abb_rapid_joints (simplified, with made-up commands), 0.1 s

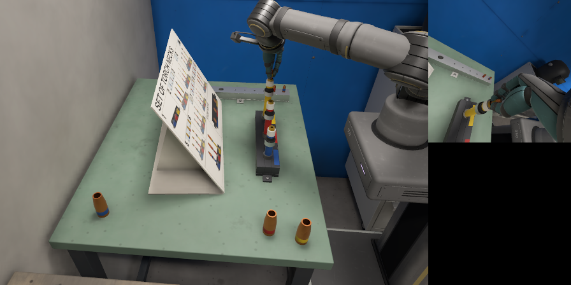R joints 118 -59 86 99 22 83 83, 423 -87 190, 0 -1 -100, -46 -89 1, 2, tips 12 31 104, 19 43 105, 6 47 105. Torso joints 569. Base. Camera 506 747 627, 7 -76 -64, -100 -9 0
MoveAbsJ [118.3,-59.0,86.4,98.6,21.9,82.6,82.7], v10, fine, tool0;
g_MoveTo 1.6;
Set_thumb [12.0,30.7,103.8];
Set_index [19.5,43.2,105.3];
Set_middle [5.8,46.7,105.2];
Set_torso [568.9];
Set_base [0.0,0.0,0.0];

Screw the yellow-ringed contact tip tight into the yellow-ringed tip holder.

MoveAbsJ [121.9,-60.4,87.2,95.0,23.2,88.1,87.9], v150, fine, tool0;
g_MoveTo 0.0;
Set_thumb [13.1,39.9,100.7];
Set_index [19.2,40.1,103.2];
Set_middle [5.0,41.3,102.9];
